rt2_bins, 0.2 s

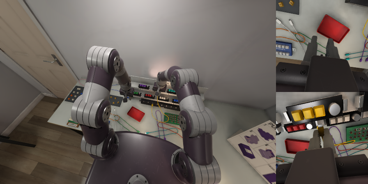R 539 -39 187, 7 0 -100, -1 -100 0, 11. L 418 186 227, 9 0 -100, 0 -100 0, 23. Base. Camera 15 17 901, 57 13 -81, 22 -97 0

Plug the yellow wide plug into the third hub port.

0 130 129 129 128 128 128 255 128 128 128 128 128 128 192 128 128 128
